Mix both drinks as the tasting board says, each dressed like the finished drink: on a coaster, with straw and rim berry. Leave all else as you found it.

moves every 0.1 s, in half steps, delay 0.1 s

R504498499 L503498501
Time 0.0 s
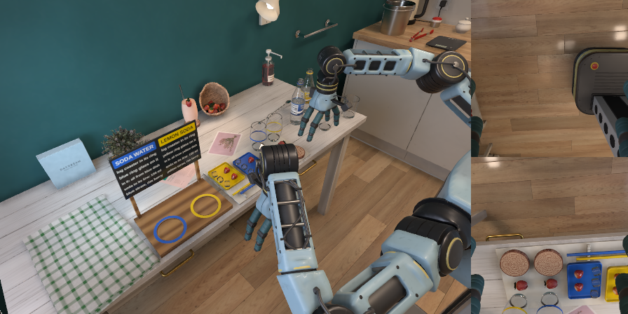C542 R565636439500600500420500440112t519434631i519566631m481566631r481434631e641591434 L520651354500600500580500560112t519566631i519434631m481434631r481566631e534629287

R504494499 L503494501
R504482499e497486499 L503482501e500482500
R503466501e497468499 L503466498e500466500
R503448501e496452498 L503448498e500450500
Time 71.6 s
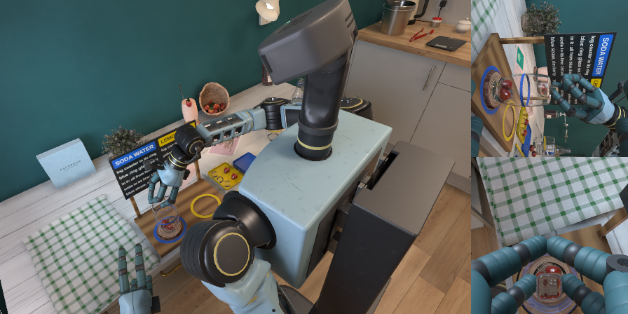C542 R436663390446580473456500590000t519492628i519505627m481516631r481483630e530627446 L434666337472507596503400508112t519566631i519434631m481434631r481566631e526657286

Rt500495502i500508503m500497499r500503499
Rt500494502i500508503m500498499r500502499
Rt500491502i500511503m500503500r500497500
Rt500488501i500514502m500508500r500493500
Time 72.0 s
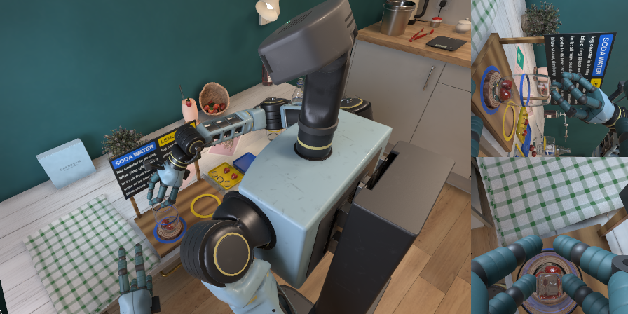C542 R436663390446580474456500590009t519486630i519512629m481517631r481482630e530627446 L434666337472507596503400508112t519566631i519434631m481434631r481566631e526657286

Rt500488501i500514502m500510501r500491501
Rm500508500
Ri500506500
Rr500498500
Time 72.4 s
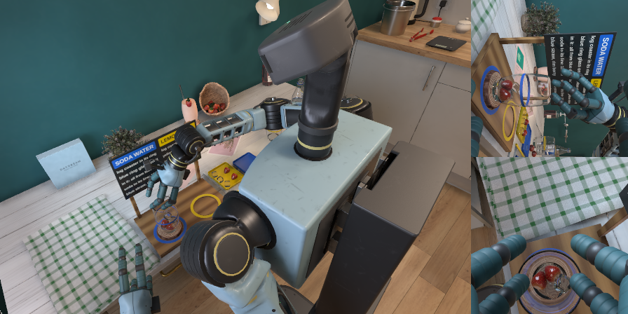C542 R436663390446580474456500590036t519474631i519525632m481526631r481474631e530627446 L434666337472507596503400508112t519566631i519434631m481434631r481566631e526657286

hold
R507488503
R513468508
R534462525502498499500t500505500i500495500m500496500r500505500
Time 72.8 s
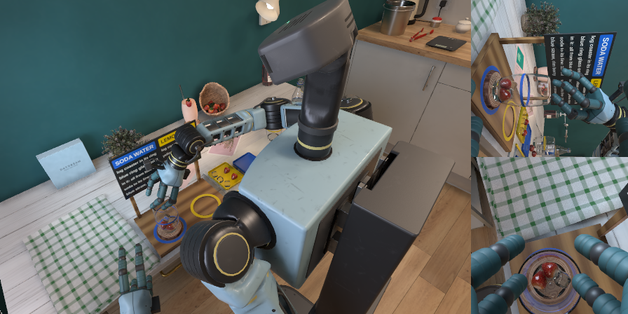C542 R437662390446580474456500590038t519473631i519527631m481527631r481473631e530626446 L434666337472507596503400508112t519566631i519434631m481434631r481566631e526657286

R563478554503492498500
R590504579504488495500t500505500i500495500m500496500r500505500
R608528598504484495500t500501500i500499500m500499500r500502500
R615540606504484495500t500505498i500493498m500494498r500507498
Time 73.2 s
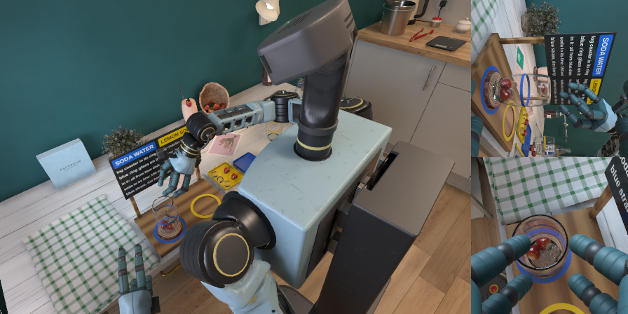C542 R447659400448581473452499588028t519478631i519523631m481524631r481478631e538624452 L434666337472507596503400508112t519566631i519434631m481434631r481566631e526657286

R619546608504482495500t500501500i500498500m500498500r500501500
R619546608504482492500t500504499i500495499m500495499r500505499
R621548607504482492500t500498501i500501501m500500501r500498501
R619548608503482493500i500502501
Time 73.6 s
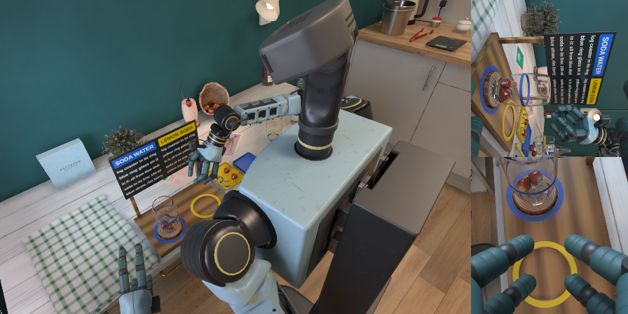C542 R467667418453583470444499583022t519481630i519519630m481520630r481481630e562624460 L434666337472507596503400508112t519566631i519434631m481434631r481566631e526657286

R619548608503482493500
R619546608503482493500
R619546608503482493500
R617546604504482495500
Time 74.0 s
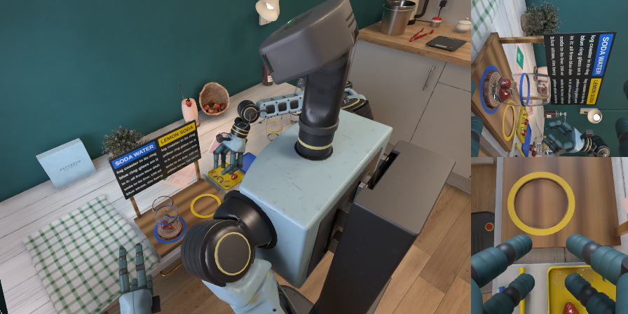C542 R488675436459585466435499576026t519479631i519521631m481521631r481479631e584621461 L434666337472507596503400508112t519566631i519434631m481434631r481566631e526657286

R608544598504484495500
R587544579504486495500
R559544552
R532538526
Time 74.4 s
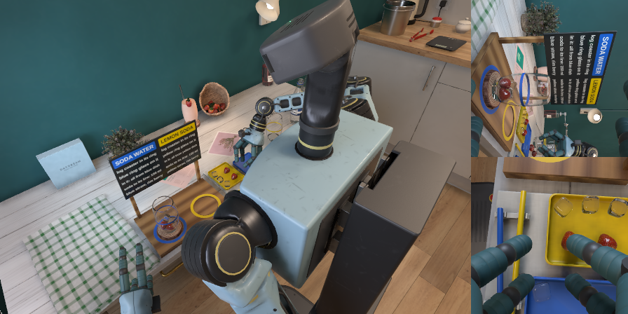C542 R505683452464586464429500570026t519479631i519521631m481521631r481479631e597617458 L434665337472507596503400508112t519566631i519434631m481434631r481566631e526657286

hold
hold
hold
hold
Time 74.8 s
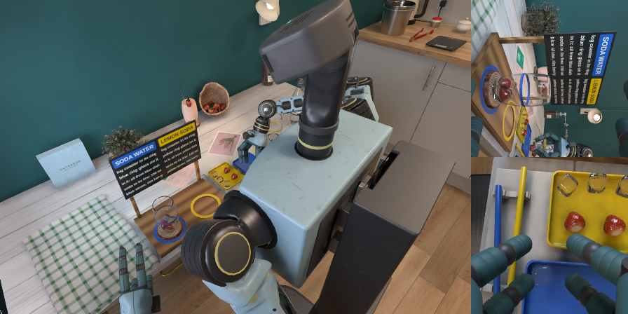C542 R508687455465587464428500569026t519479631i519521631m481521631r481479631e598617457 L434666337472507596503400508112t519566631i519434631m481434631r481566631e526657286

R499500498
hold
R502500499500508500500
R502500499500516500500
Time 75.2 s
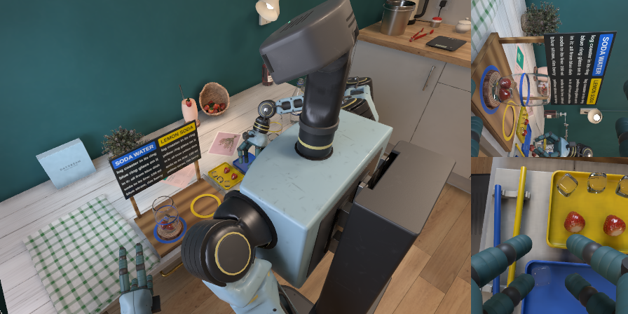C542 R508687455465587464428500570026t519479631i519521631m481521631r481479631e598617457 L434666337472507596503400508112t519566631i519434631m481434631r481566631e526657286

R503500501500528500500
R502502499500540500500
R503502501500554500500
R504504499500564500500
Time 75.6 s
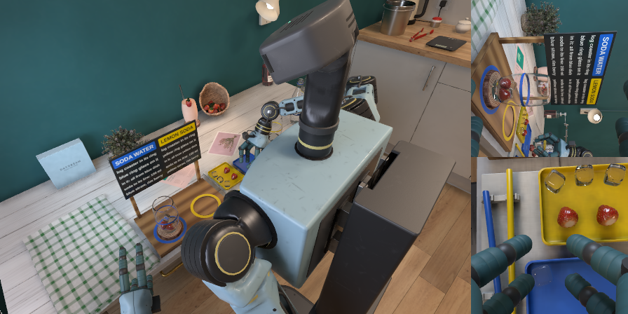C542 R508687455460587471442500581026t519479631i519521631m481521631r481479631e600616457 L434666337472507596503400508112t519566631i519434631m481434631r481566631e526657286

R506504501501570502500
R503504501501574502500
R503504501499576503500
R502504499498578501500
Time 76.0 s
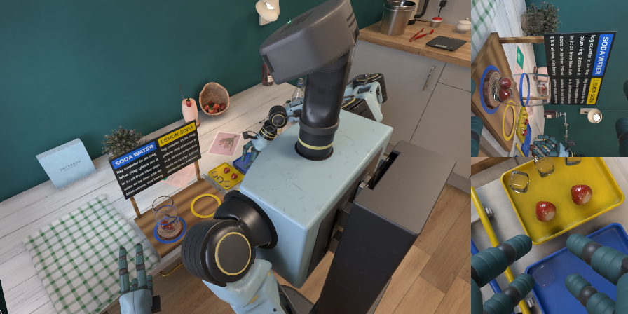C542 R508688456451587490480500598026t519479631i519521631m481521631r481479631e605613454 L434665337472507596503400508112t519566631i519434631m481434631r481566631e526657286

R502506499500574500500
R500504500500570500500
R500504500500560500500
R500506500500550500500
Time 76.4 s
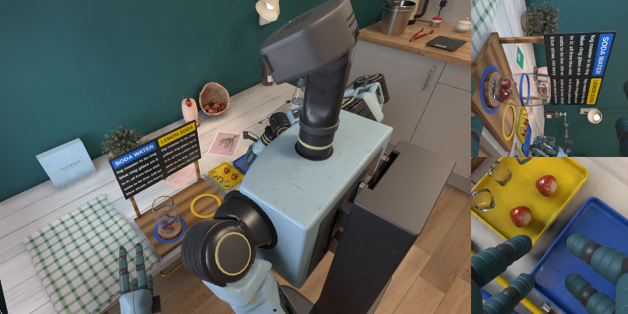C542 R509690457452587511523500597026t519479631i519521631m481521631r481479631e606614454 L434665337472507596503400508112t519566631i519434631m481434631r481566631e526657286

R501520502500532500500
R502532503
R504530507500506500500
R505518511
